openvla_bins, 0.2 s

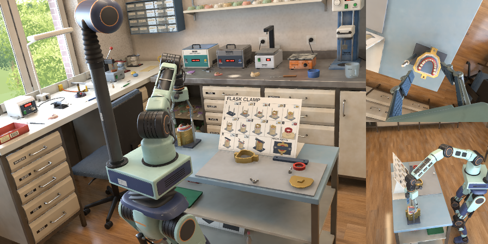R 1 -14 2107, 13 92 36, -99 16 -4, 85. Base. Camera 893, -13 -92 -36

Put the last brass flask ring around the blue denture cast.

134 102 107 128 128 128 156 128 128 128
